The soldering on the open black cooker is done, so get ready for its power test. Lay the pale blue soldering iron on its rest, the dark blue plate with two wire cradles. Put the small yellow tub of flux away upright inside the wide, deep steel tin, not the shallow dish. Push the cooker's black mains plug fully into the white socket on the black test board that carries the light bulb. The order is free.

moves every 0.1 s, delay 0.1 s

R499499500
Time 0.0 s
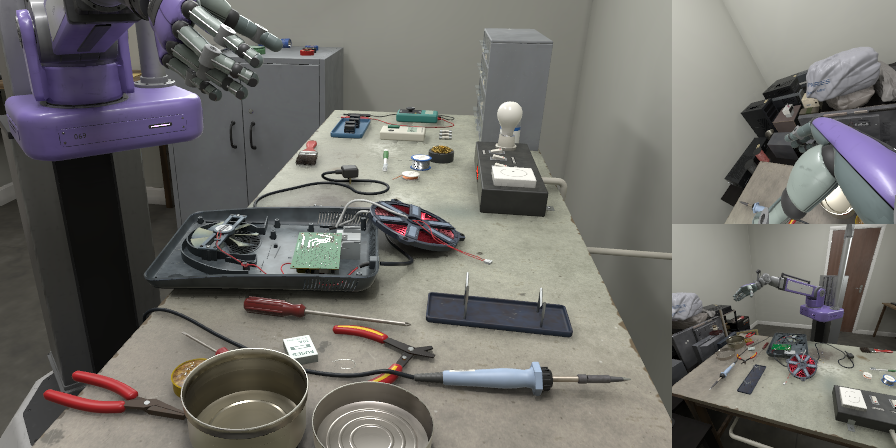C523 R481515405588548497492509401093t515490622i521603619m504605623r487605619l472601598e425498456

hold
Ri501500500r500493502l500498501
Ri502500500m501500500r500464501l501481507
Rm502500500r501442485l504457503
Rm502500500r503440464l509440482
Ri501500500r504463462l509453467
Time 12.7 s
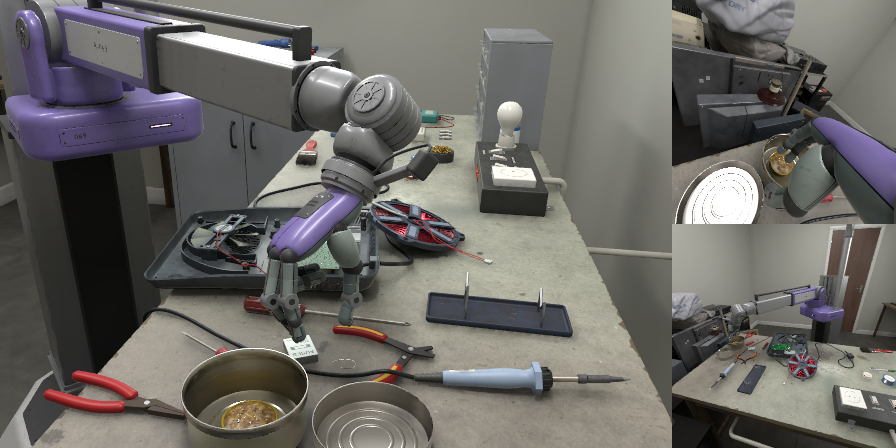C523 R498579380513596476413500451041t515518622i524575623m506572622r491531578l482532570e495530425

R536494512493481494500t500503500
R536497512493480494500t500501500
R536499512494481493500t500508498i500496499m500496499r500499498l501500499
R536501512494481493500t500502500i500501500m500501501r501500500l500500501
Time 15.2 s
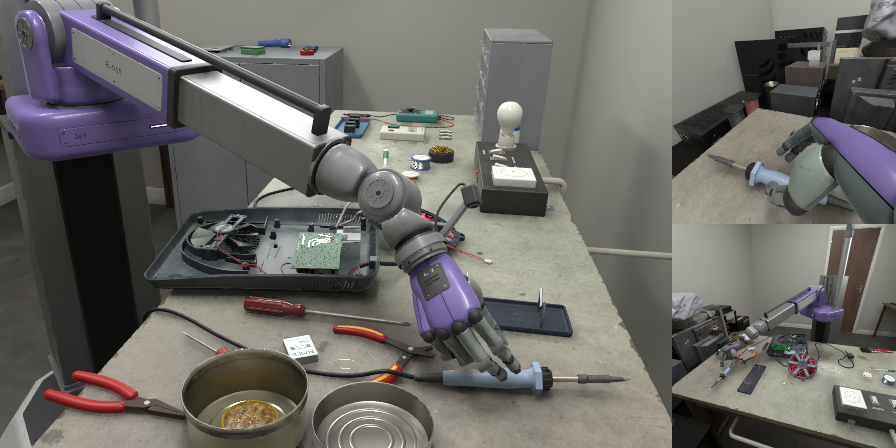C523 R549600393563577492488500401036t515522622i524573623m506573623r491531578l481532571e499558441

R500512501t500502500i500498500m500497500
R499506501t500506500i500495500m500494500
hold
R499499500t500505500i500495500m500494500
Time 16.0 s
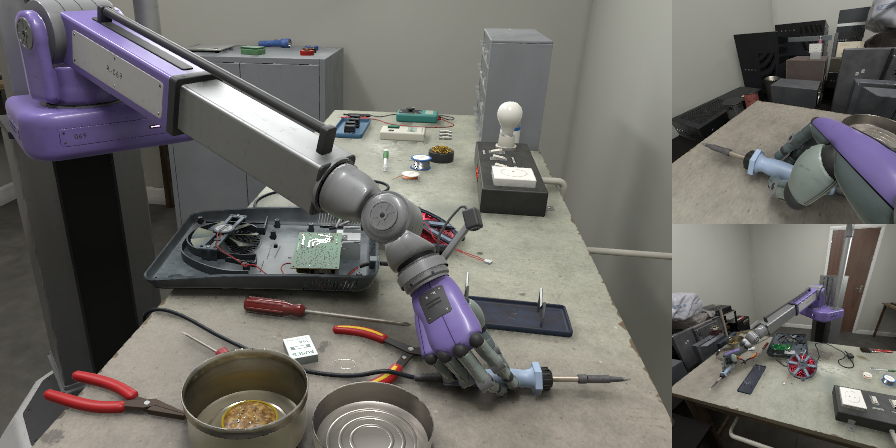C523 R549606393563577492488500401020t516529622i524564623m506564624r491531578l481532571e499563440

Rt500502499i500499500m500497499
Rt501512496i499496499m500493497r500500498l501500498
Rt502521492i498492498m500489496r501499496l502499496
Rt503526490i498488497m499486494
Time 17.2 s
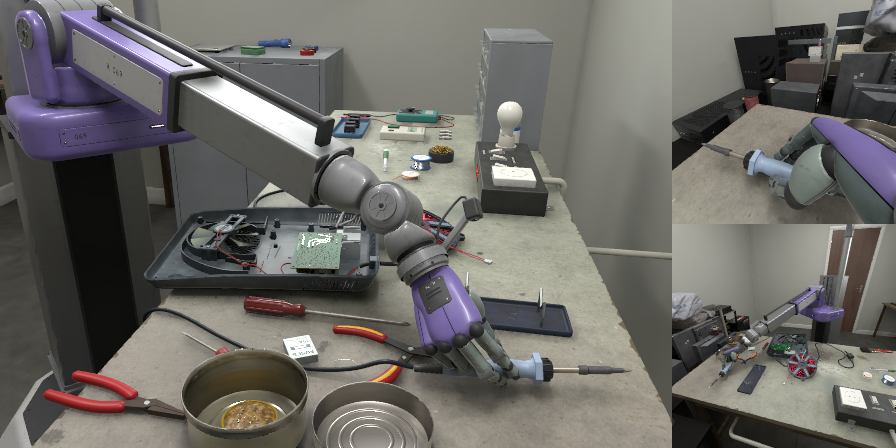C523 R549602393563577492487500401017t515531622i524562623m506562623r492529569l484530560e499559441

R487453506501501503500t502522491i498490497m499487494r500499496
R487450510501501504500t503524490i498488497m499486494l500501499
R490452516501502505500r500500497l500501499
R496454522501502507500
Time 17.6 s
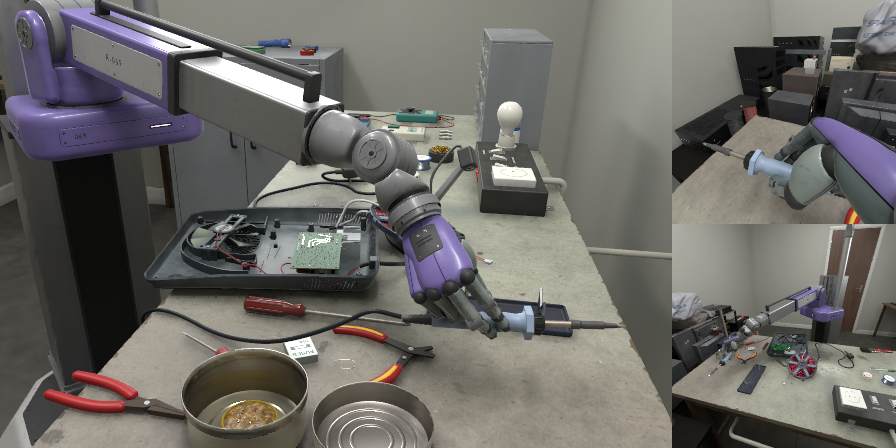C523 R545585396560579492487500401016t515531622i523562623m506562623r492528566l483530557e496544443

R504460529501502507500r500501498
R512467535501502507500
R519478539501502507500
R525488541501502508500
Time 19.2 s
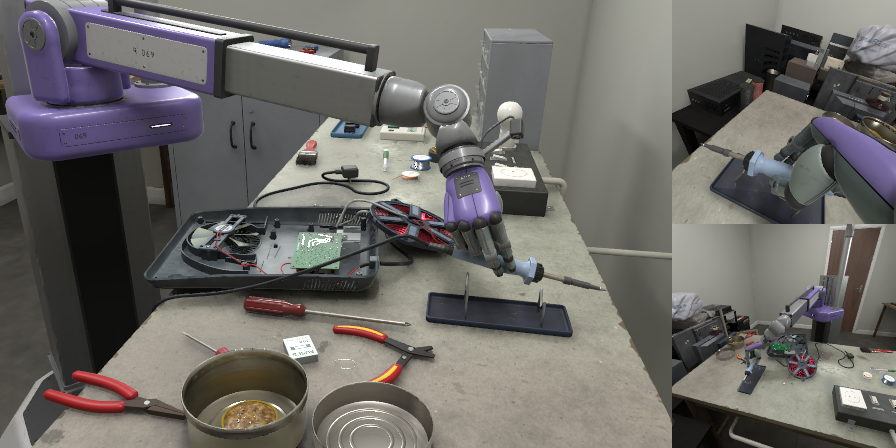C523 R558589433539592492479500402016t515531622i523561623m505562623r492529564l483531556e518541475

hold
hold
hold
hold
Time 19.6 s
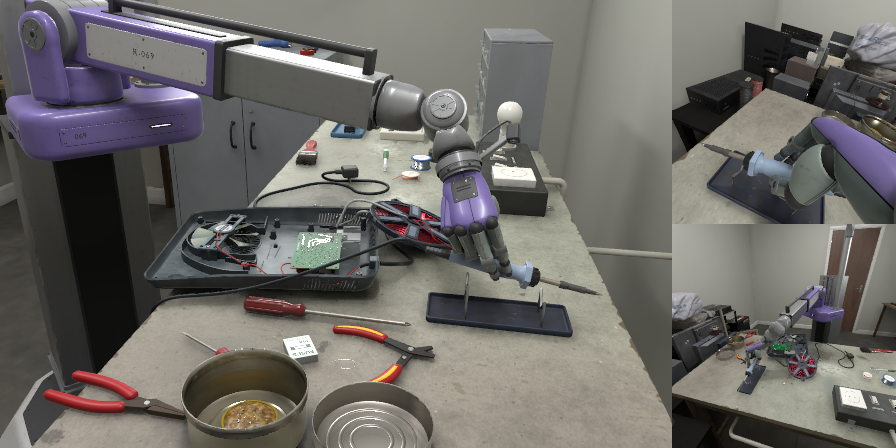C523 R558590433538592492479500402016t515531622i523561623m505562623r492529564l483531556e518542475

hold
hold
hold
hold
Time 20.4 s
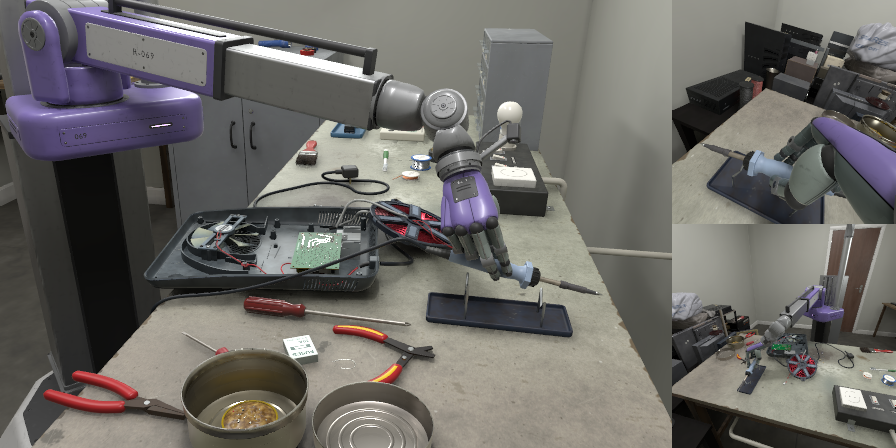C523 R558590433538592492479500402016t515531622i523561623m505562623r492529564l483531556e518542475

hold
hold
hold
hold
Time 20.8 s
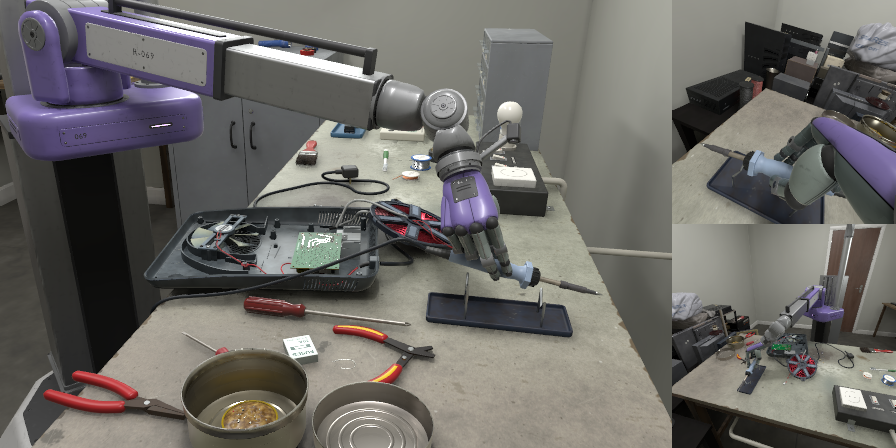C523 R558590433538592492479500402016t515531622i523561623m505562623r492529564l483531556e518542475

hold
hold
hold
hold
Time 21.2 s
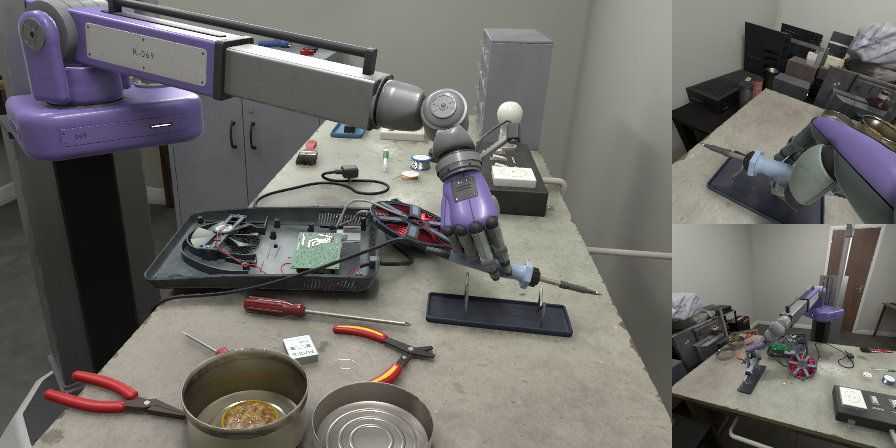C523 R558590433538592492479500402016t515531622i523561623m505562623r492529564l483531556e518542475

hold
hold
hold
hold
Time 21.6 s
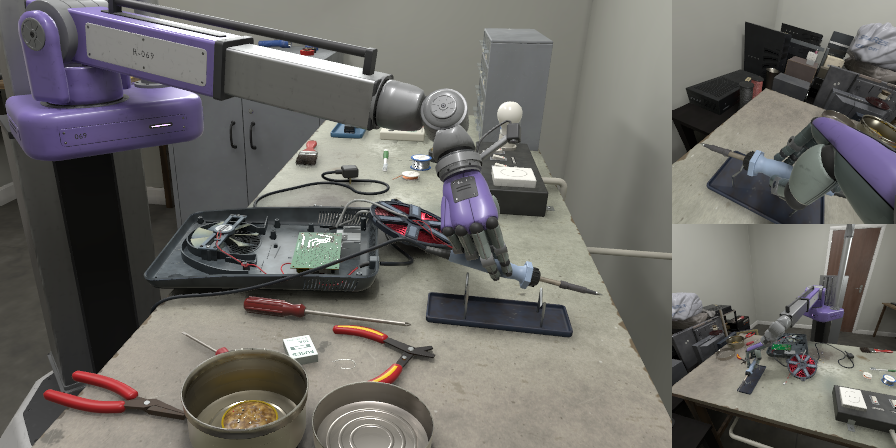C523 R558590433538592492479500402016t515531622i523561623m505562623r492529564l483531556e518542475

hold
hold
hold
hold
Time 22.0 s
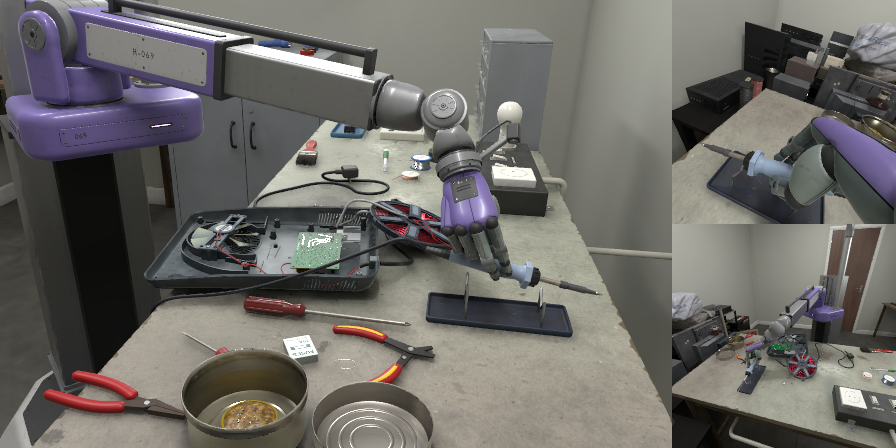C523 R558590433538592492479500402016t515531622i523561623m505562623r492529564l483531556e518542475

hold
hold
R499501500
R500504500
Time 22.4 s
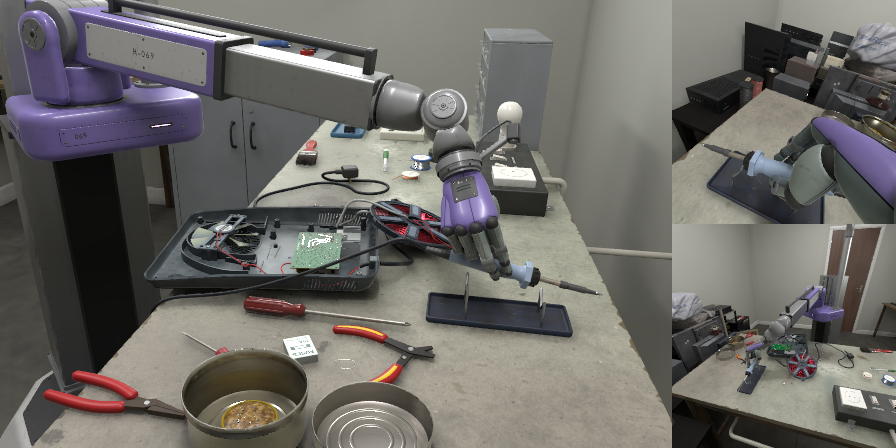C523 R558590433538592492479500402016t515531622i523561623m505562623r492529564l483531556e518542475

R500509500500500501500
R501511500
R501513499
R501513499500500501500
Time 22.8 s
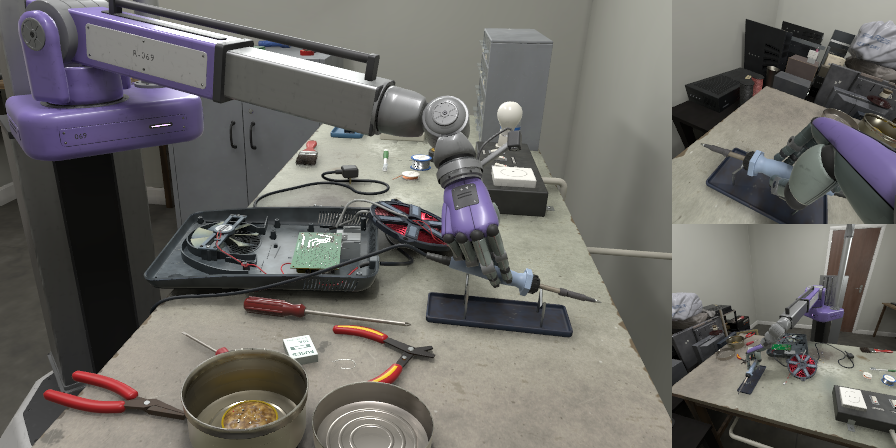C523 R558593433538592492479500402016t515531622i523561623m505562623r492529564l483531556e519544475

R501511499
R501507500
R500503500
R499501500
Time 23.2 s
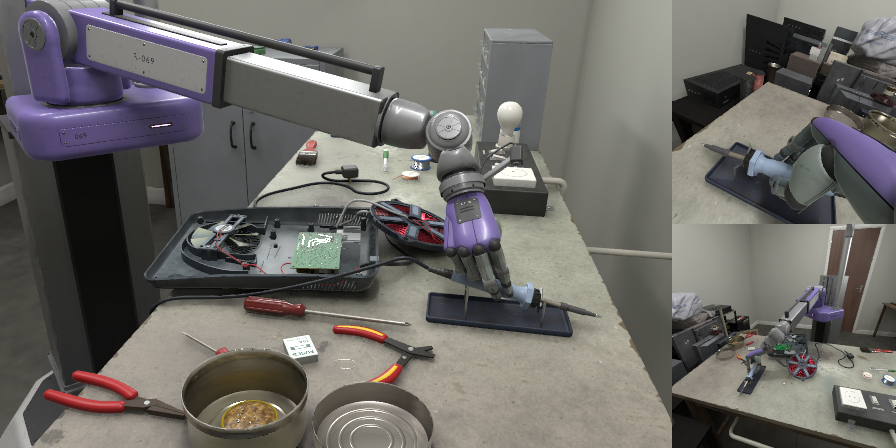C523 R559598433537593492479500402016t515531622i523561623m505562623r492529564l483531556e520548475

R499500500
hold
hold
hold
R499499500t503519493i499493498m500490496
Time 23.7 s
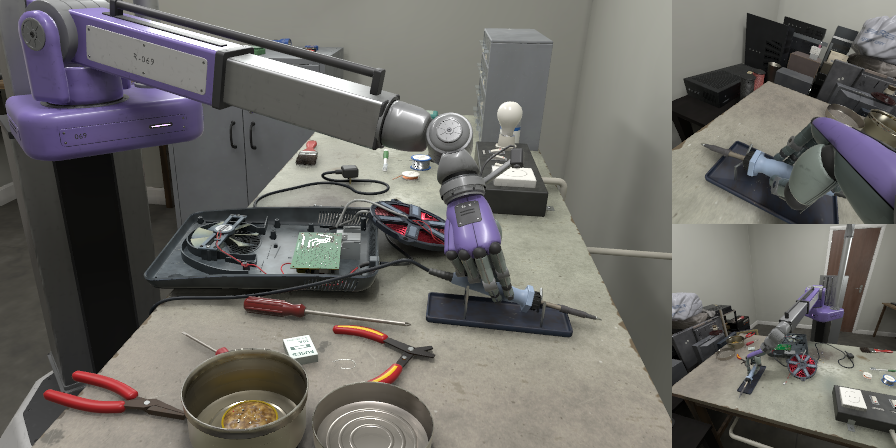C523 R559599432537593492479500402016t515531622i523561623m505562623r492529564l483531556e520549475

Rt501507498i500497499m500497498
Rt500499500i499500500m500501500r500500501
R499499500i499500500r499500500
Ri500501500m500501500r500500499
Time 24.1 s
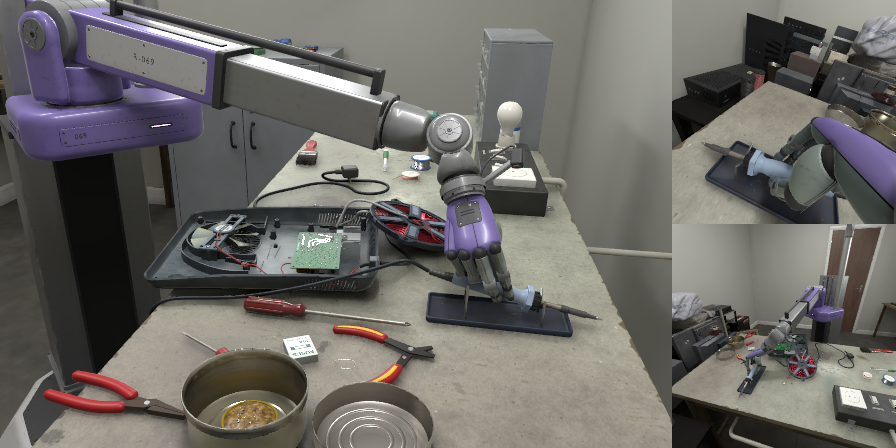C523 R559599432537593492479500402019t515529622i523562623m506563623r492528565l483531556e520549475

Rt500500499r500500499
Rt500498500i500503500m500503500
Rt500494500i500507500m500507500r500500503l500500503
Rt500494500i500508500m500507500r500499505l500500505
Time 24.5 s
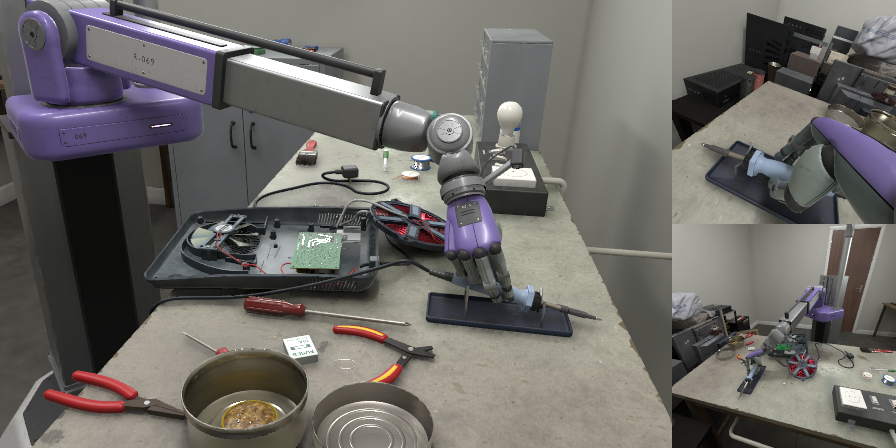C523 R559599432537593492479500402023t515527622i523564623m506565624r492528565l483531557e520549475

Rt500497500r499502509l500501510
Rr499502507l500500506
Rt501501500r499501504
R499497500m501500499r500501503l500500504
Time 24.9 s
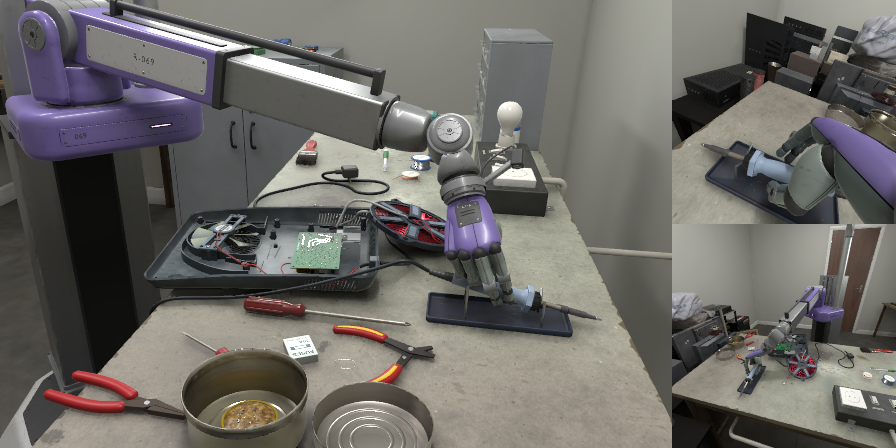C523 R559599432537593492479500402034t514523622i523571623m506571623r492530574l483531565e520549475

R499493500t500501500r500501503
R498485501t500501500
R498475501r500501501l500501502
R496466503500500499500l500501502
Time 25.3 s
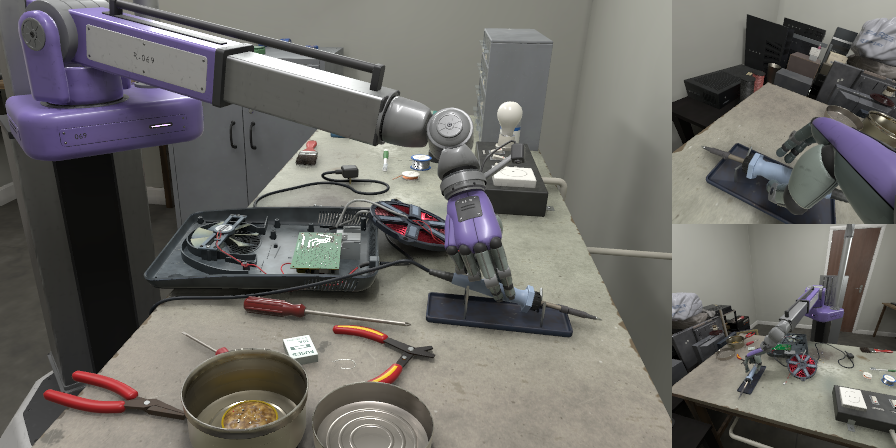C523 R559596433537593492479500402033t515524622i523571623m507571623r492531577l483531568e520548475

R495459506500499498500
R494458514500499496500t500496500i500503500m500504500l500501502
R493462524499498492500t500493500i500507500m500507500
R494472535498497488500t500492500i500508500m500508500
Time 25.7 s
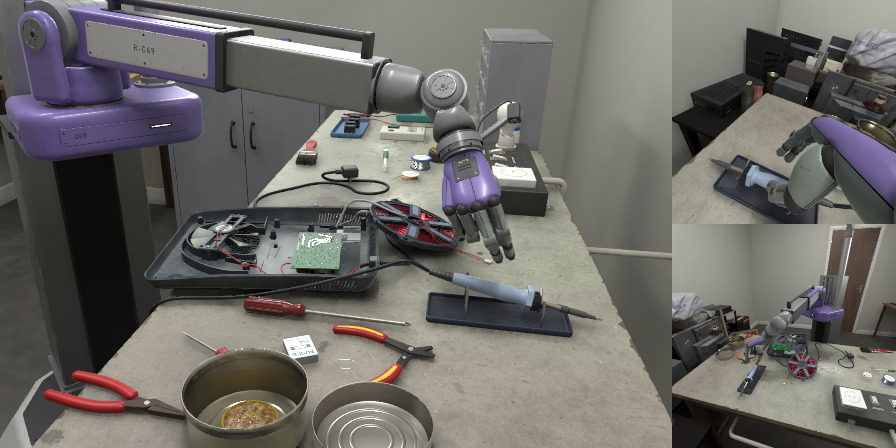C523 R558581436540591492480500402036t515522622i523573623m507573623r492532578l482532570e518536477

R494481545497496483500
R495488552497496481500t500497500
R494492556497496480500
R494495557498495480500
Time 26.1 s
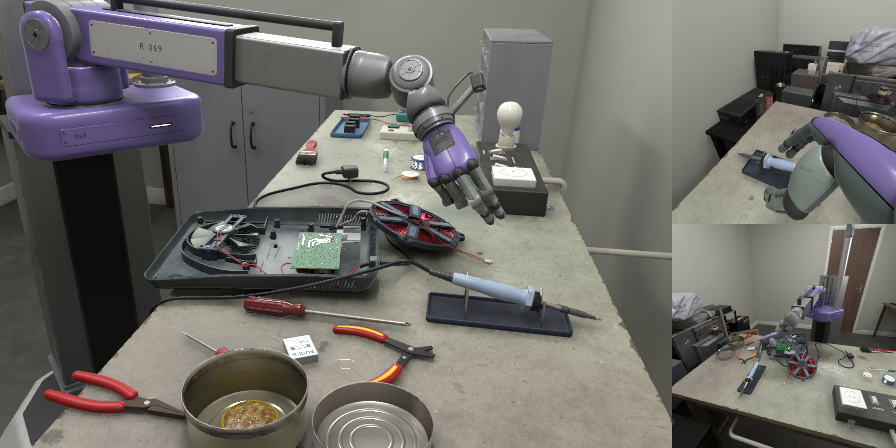C523 R557574453559580490484500401049t515516622i523580623m507580623r492532578l482532570e507533492

R493496559499495481500
R492496560499495484500
R491497559499496489500
R491497558500496493500
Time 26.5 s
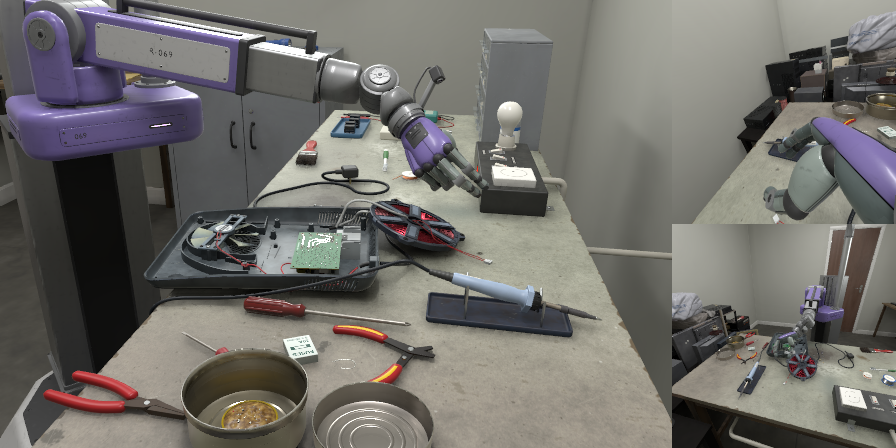C523 R556572476576565492490500400050t515515622i523580623m507580623r492532578l482532570e495538511

R491497558500495497500
R490498558500495499500
R488498558500496501500
R486499558501496502500
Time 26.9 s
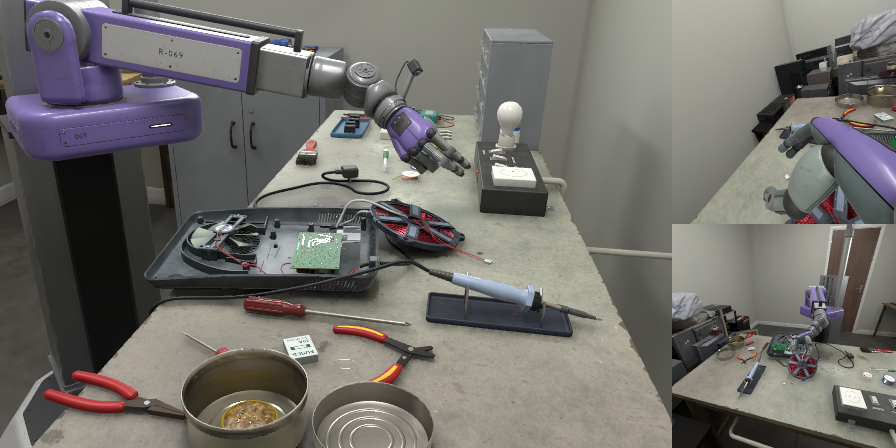C523 R553571498579561496496499400050t515515622i523580623m507580623r492532578l482532570e488539528

R485500557501496502500
R484501556500496502500
R482502557500496501500
R480502556500496501500
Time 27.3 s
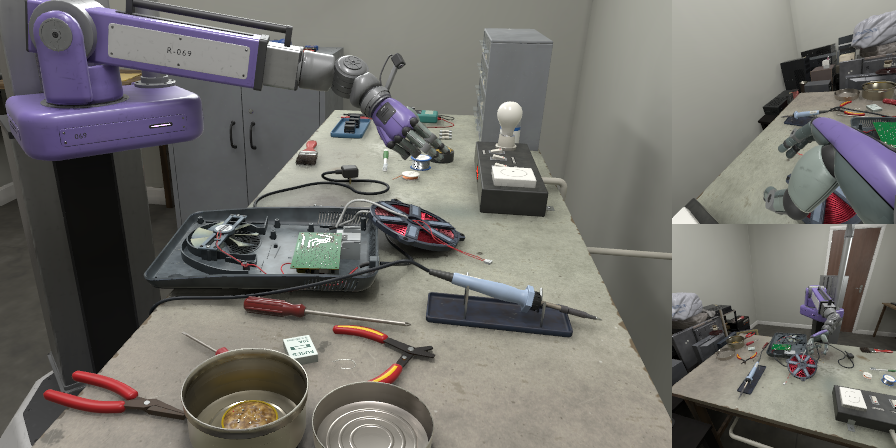C523 R548572521578563500500499400050t515515622i523580623m507580623r492532578l482532570e483539544

R479503555501495501500
R477504554500496502500
R475506553500496502500
R473508552500496503500
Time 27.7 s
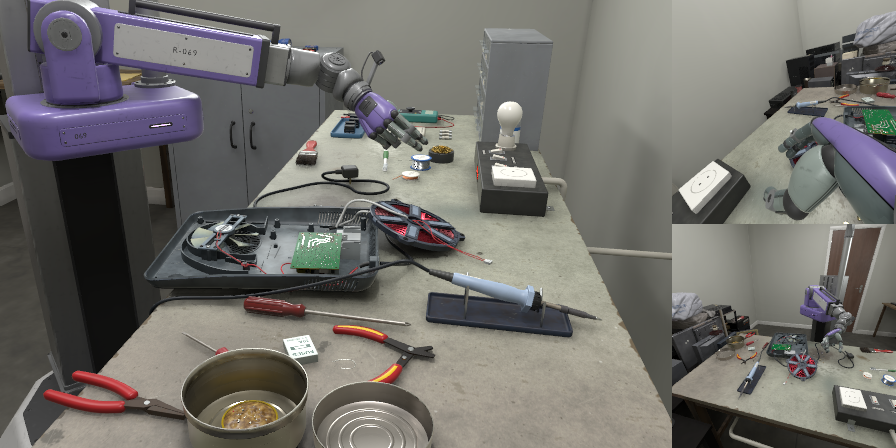C523 R540573542577564503505499400050t515515622i523580623m507580623r492532578l482532570e475539560

R472509550500496504500
R469510549500496507500
R467511547499496511500
R465514544499496514500
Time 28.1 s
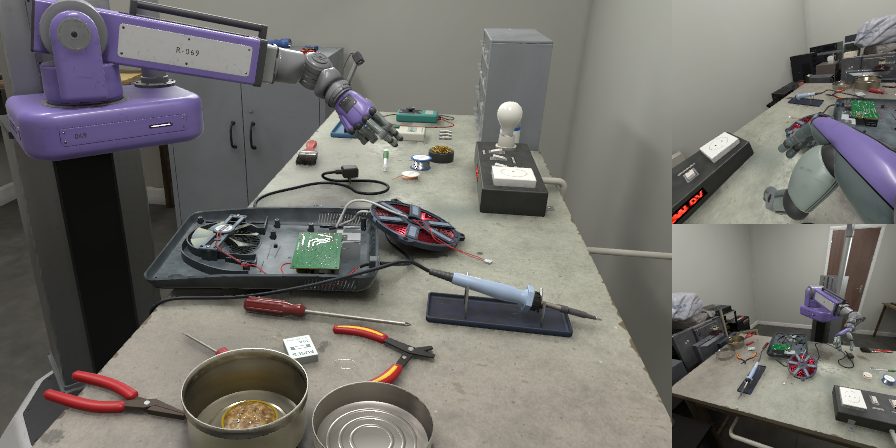C523 R530577562573568507510499401050t515515622i523580623m507580623r492532578l482532570e466541574

R464518541498495517500
R464520534498496517500
R467521527497496516500
R472519519498497513500
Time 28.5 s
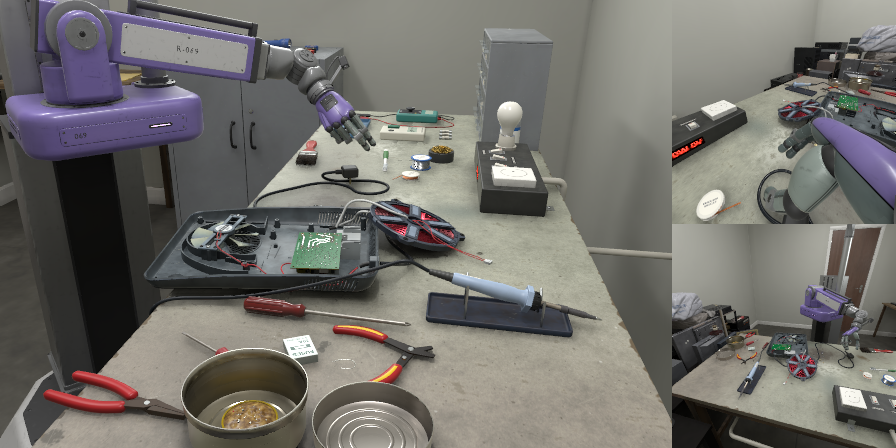C523 R516584577558581508515499401050t515515622i523580623m507580623r492532578l482532570e459540586

R480515512499498510500
R488509506500499507500
hold
hold
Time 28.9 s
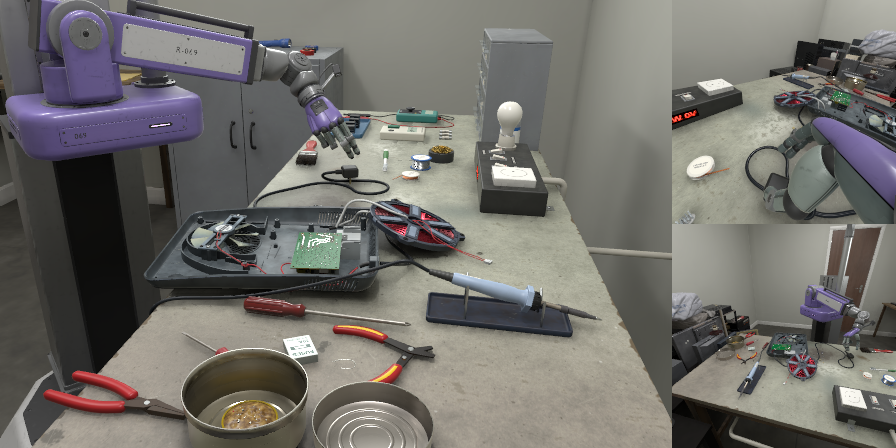C523 R509590582549587508517500402050t515515622i523580623m507580623r492532578l482532570e456542591

hold
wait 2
R500500498
hold
R500500498
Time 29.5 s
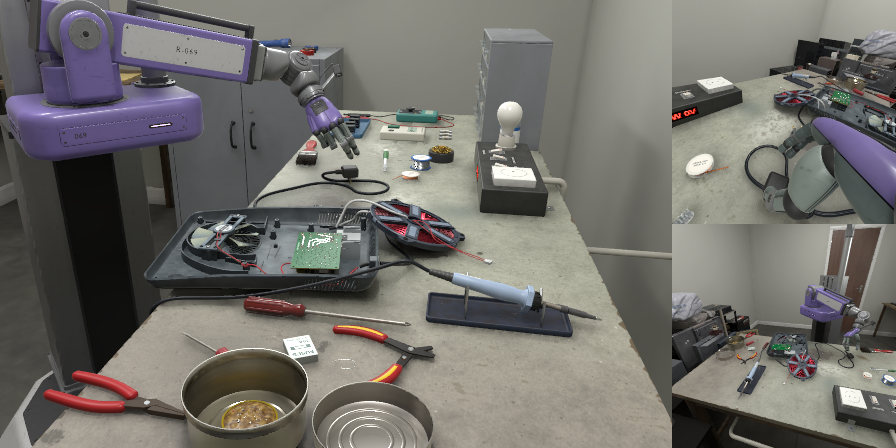C523 R509590582548587508518500402050t515515622i523580623m507580623r492532578l482532570e456542591

hold
hold
R500502499
R499506499
R499512499
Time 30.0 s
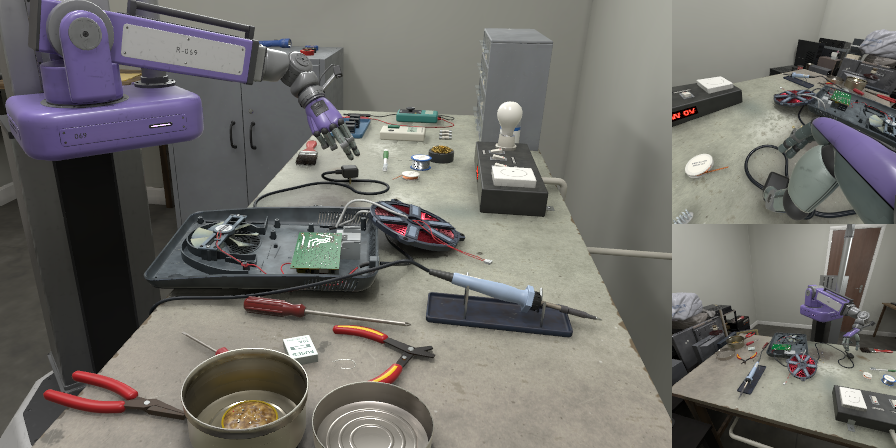C523 R509590582548587508518500402050t515515622i523580623m507580623r492532578l482532570e456542591

R499517500500499500500
R499520500
R499520500
R499516499501500500500
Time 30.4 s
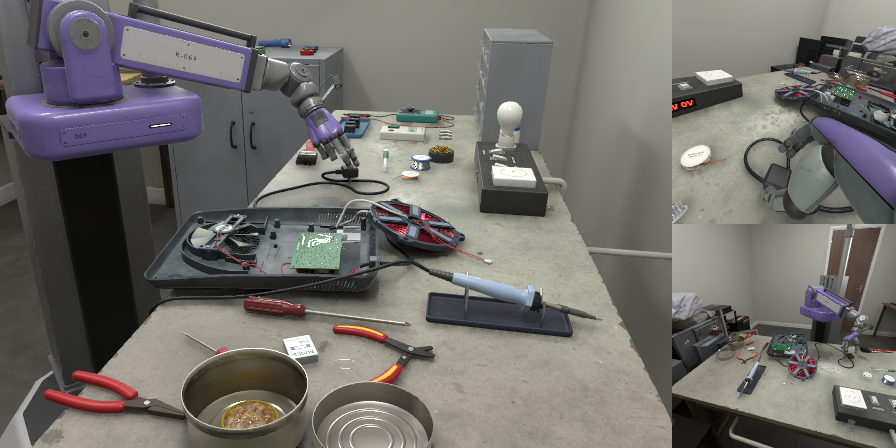C523 R509597582548587509518500402050t515515622i523580623m507580623r492532578l482532570e456547591

R499511499t500503500i500499500m500499500
R500505499t500506500i500495500m500495500
R500502500t500509500i500492500m500492500
Rt500509500i500490500m500490500
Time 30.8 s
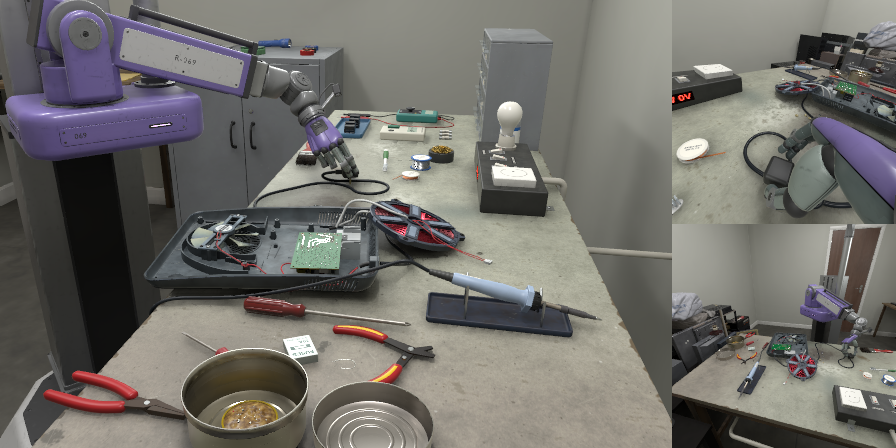C523 R509601582548587509518500402043t515519622i523577623m507577623r492532578l482532570e456551591

R499500499t500508500i500489500m500489500
Rt500499500
Rt501516495i499493499m499495498r500499498l500500499
Rt504534486i498487496m499489494r500499496l501499496
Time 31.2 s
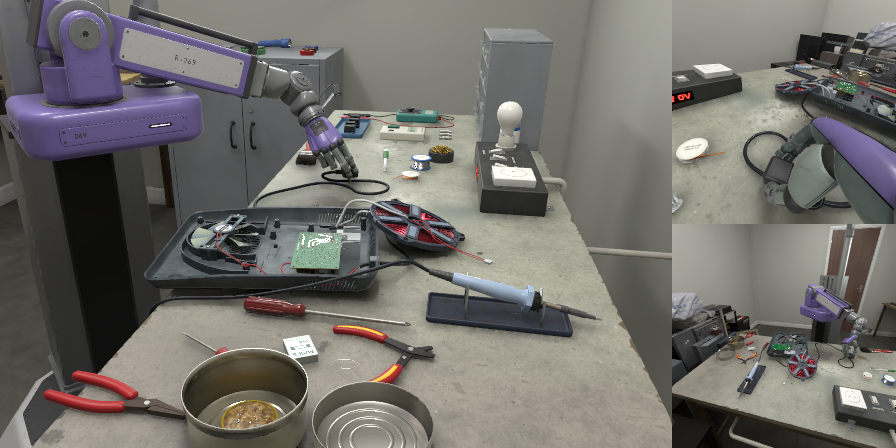C523 R509601582548587509518500402033t515521623i524568624m507568623r492532578l482532570e457551591

Rt506545477i498481493m499483491
Rt505541479i498478493m499481491r500499496l502499496
Rt505541480i497474493m499477491r500499496l502500496
Rt505540480r500499496l501500496
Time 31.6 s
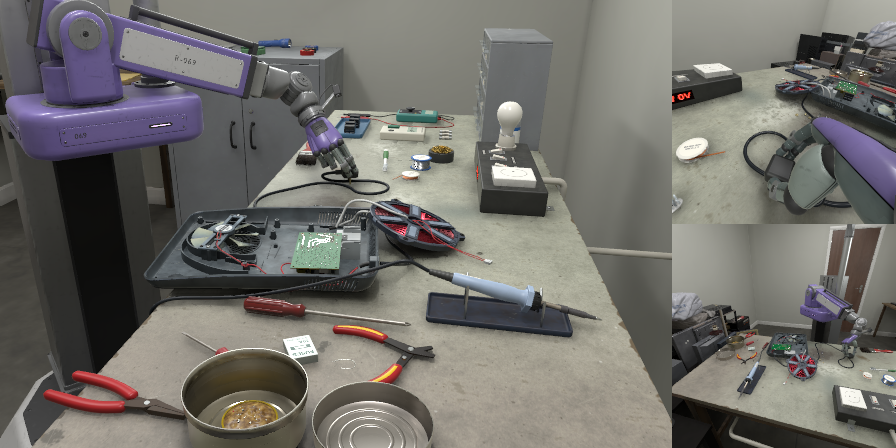C523 R509602582548587509518500402030t515526621i524571623m506571622r492530574l483531565e457552591

Rt505540479r500499496l501499496
Rr500499496l500499496
R500497499r500499496
R500492499r500499496l500500498
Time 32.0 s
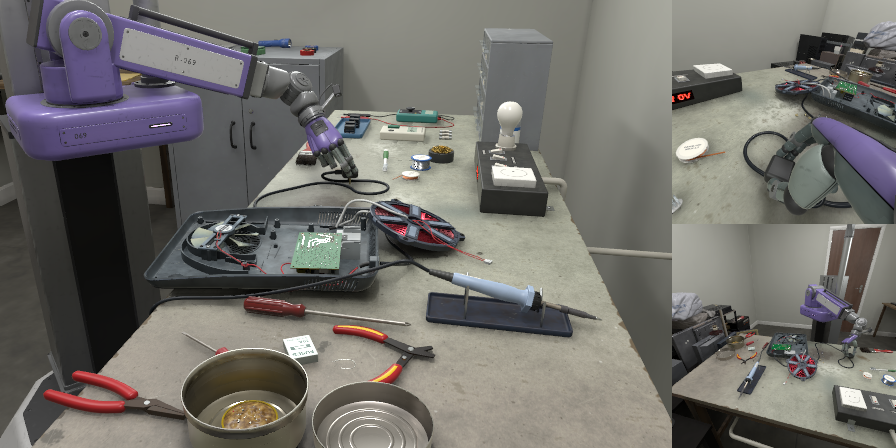C523 R509601582548587509518500402030t515525622i523570623m507570623r492529569l483530560e457551591

R501484499r500499496l500501498
R505476497
R512471494500501500500
R520469491500503500500r500501498
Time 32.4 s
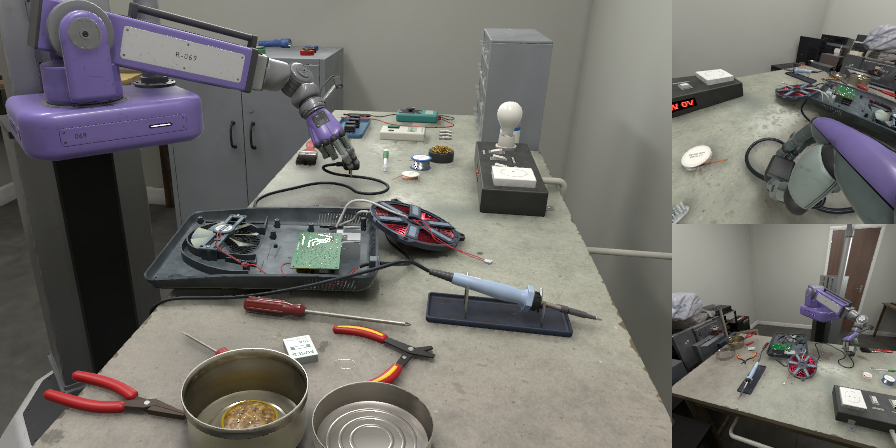C523 R510595581548587509518501402030t515526622i523570623m507570623r492528566l483531557e457547590

R529471488500504500500
R535473485500505499500
R540476483500505499500
R541478483500505499500
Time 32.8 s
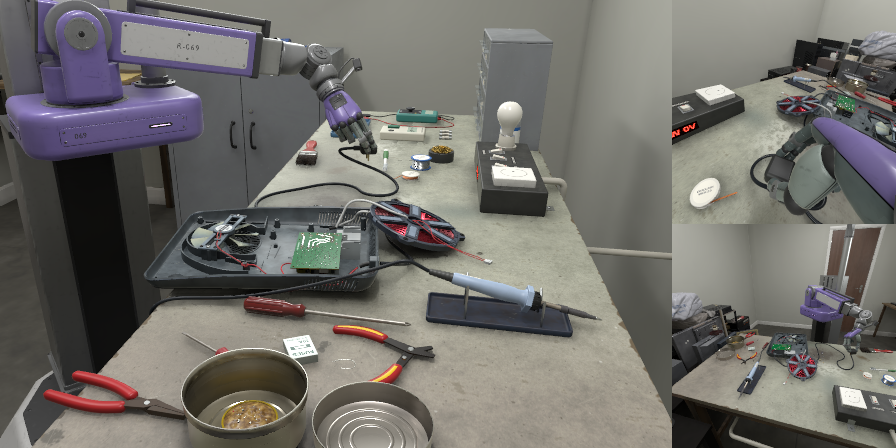C523 R521585577548588507513501401030t515526622i523570623m507570623r492529565l483531557e467539588

R542481483500506500500
R542484482500506499500
R544489481500506499500
R545493481499506499500
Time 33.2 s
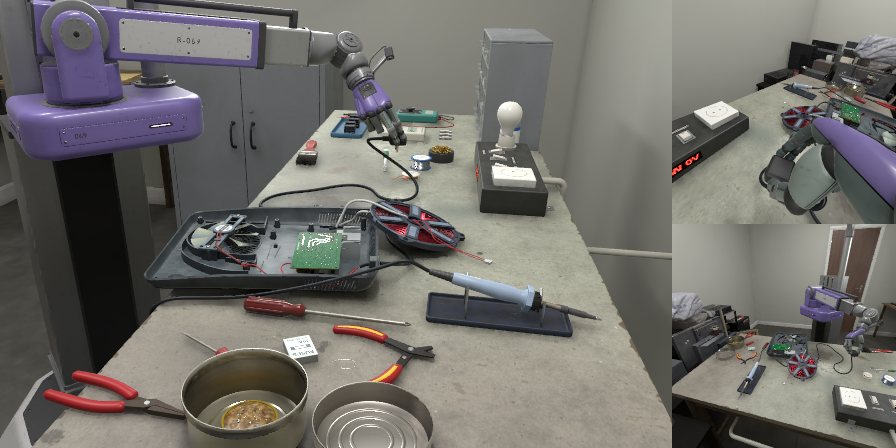C523 R537578570548588504506501400030t515526622i522570623m507570623r492529565l483531557e483533586

R545496482499507499500
R545498481500507499500
R545498481500507499500
R545498481500507500500
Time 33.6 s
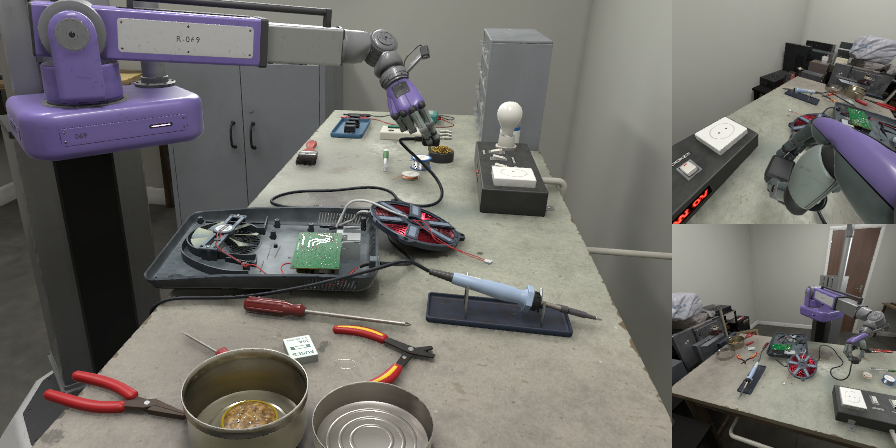C523 R555577562548587499497501400030t515526622i522570623m507570623r492529565l483531557e502532583

R545497482500507500500
R545497482500507499500
R545498481500507499500
R544499482499506499500
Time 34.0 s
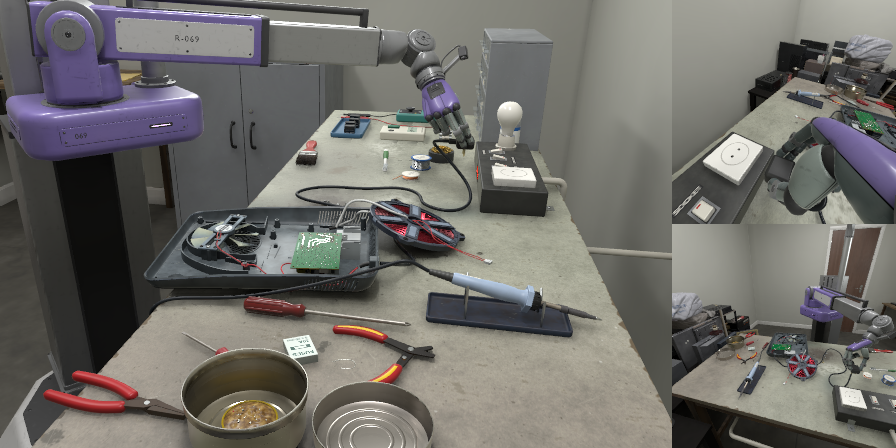C523 R572577555548588494487501401030t515525622i522570623m507570623r492529565l483531557e522532579

R540500483499505499500
R537503485500504499500
R531505487
R525507489
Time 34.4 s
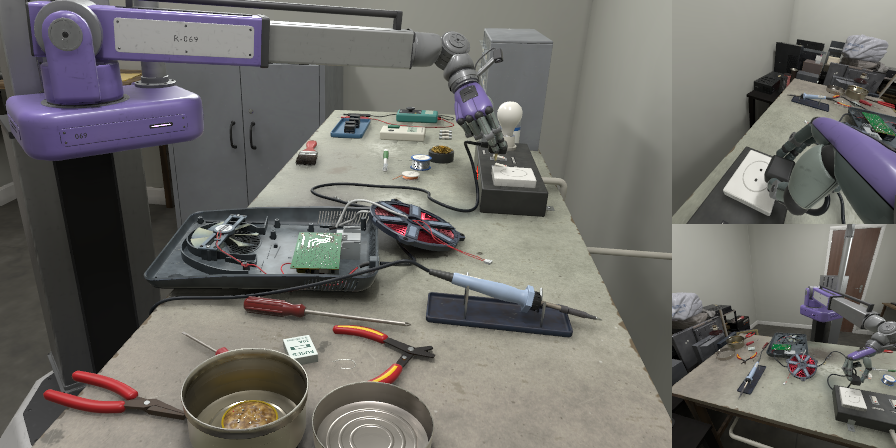C523 R587577548548587491481500402030t515525622i522570623m507570623r492529565l483531557e539533575

R517506492
R511504494
R506502496
hold
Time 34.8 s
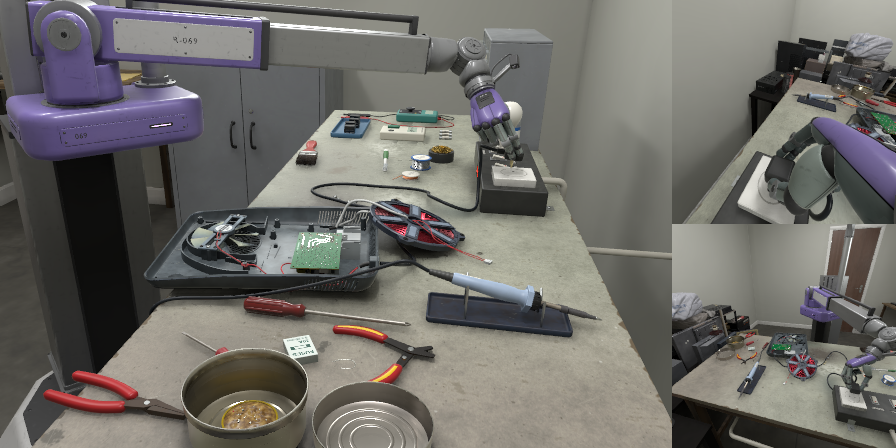C523 R594580545548587491480500402030t515525622i522570623m507570623r492529565l483531557e547535572

hold
hold
hold
hold
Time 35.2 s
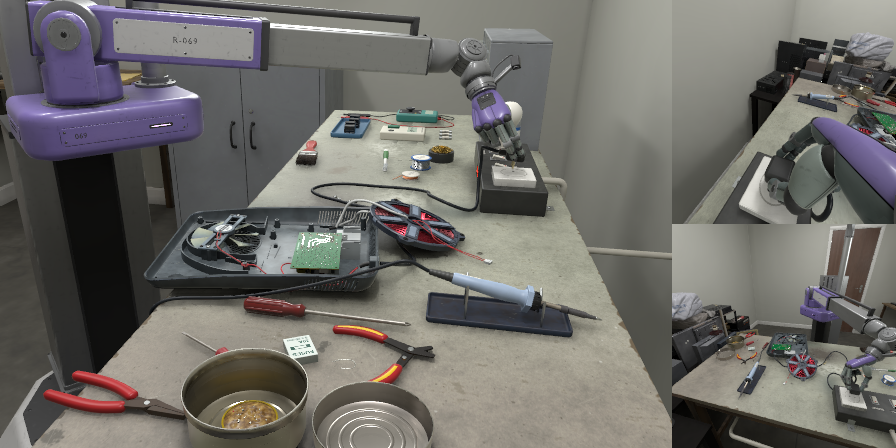C523 R594580545548587491480500402030t515525622i522570623m507570623r492529565l483531557e548535572

R499499500
hold
hold
hold
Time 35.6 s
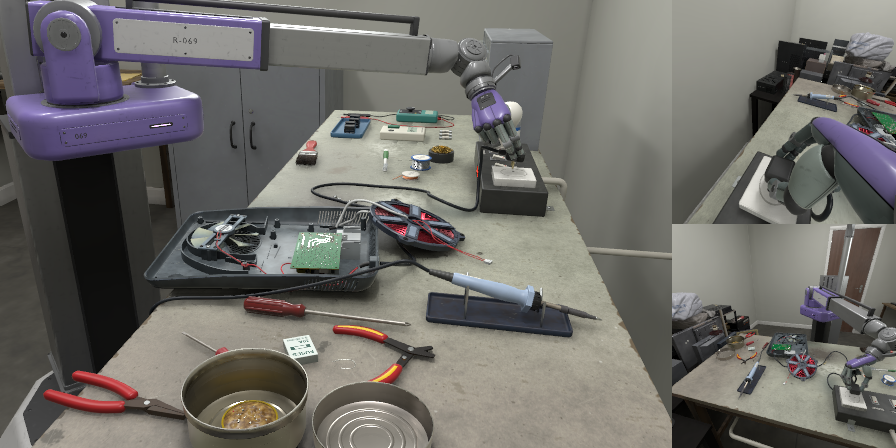C523 R594580545548587491480500402030t515525622i522570623m507570623r492529565l483531557e548535572

hold
hold
hold
hold
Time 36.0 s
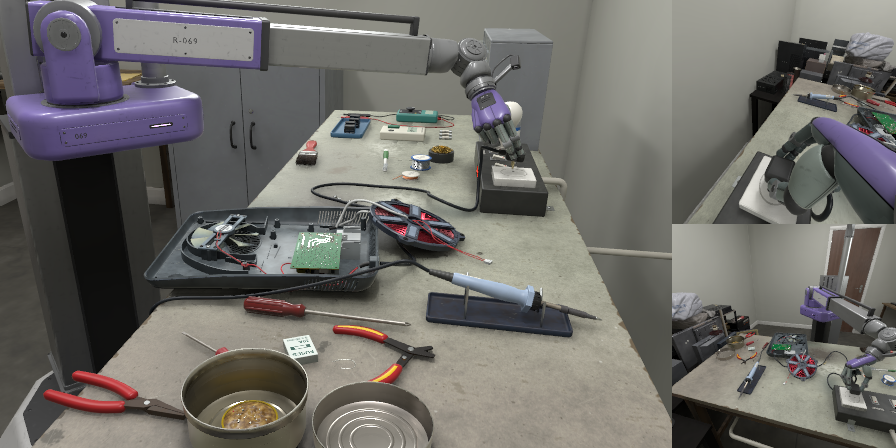C523 R594580545548587491480500402030t515525622i522570623m507570623r492529565l483531557e548535572

hold
hold
hold
hold
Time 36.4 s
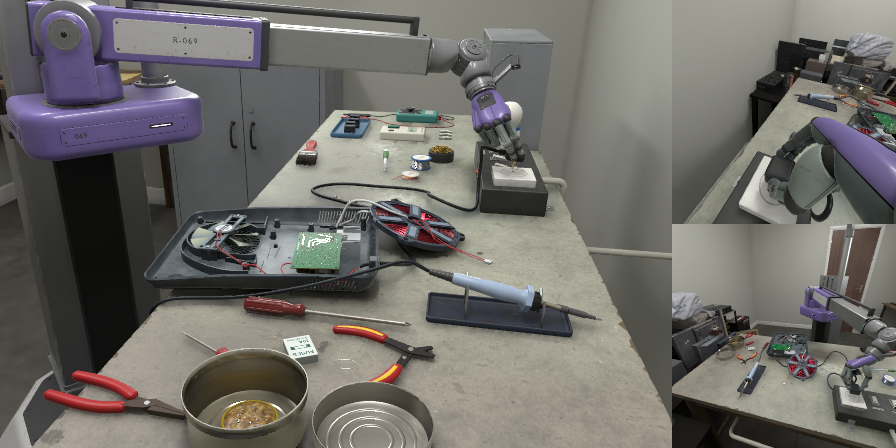C523 R594580545548587491480500402030t515525622i522570623m507570623r492529565l483531557e548535572

hold
hold
hold
hold
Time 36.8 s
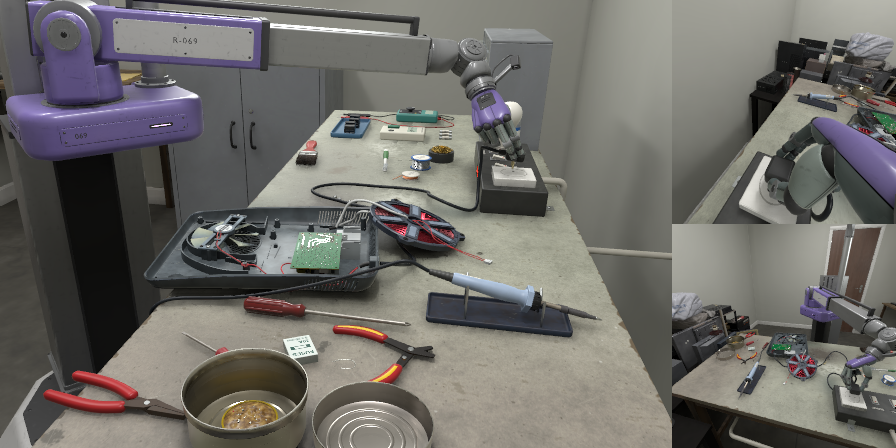C523 R594580545548587491480500402030t515525622i522570623m507570623r492529565l483531557e548535572

hold
hold
hold
Rt504541480m499477490r499500498l501500500
